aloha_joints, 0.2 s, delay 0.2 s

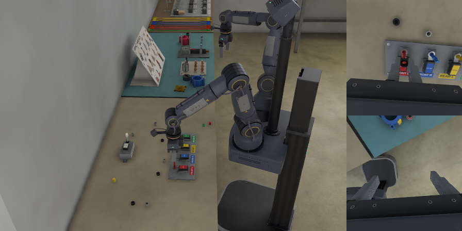R joints -12 3 -27 89 -18 83 -14, 377 -389 246, 0 0 -100, 0 -100 0, 110. L joints 37 8 -1 106 -19 55 -8, 326 464 89, 0 0 -100, 35 -94 0, 16. Torso joints 497. Base. Camera -231 1576 1177, 37 -74 -57, -90 -43 -3
[0.646, 0.146, -0.014, 1.846, -0.330, 0.955, -0.138, 0.14, -0.204, 0.046, -0.472, 1.560, -0.320, 1.452, -0.241, 1.00, 0.497, 0.000, 0.000, 0.000]

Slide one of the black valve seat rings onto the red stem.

[0.652, 0.173, -0.022, 1.862, -0.336, 0.910, -0.136, 0.12, -0.204, 0.046, -0.472, 1.560, -0.320, 1.452, -0.241, 1.00, 0.497, 0.000, 0.000, 0.000]
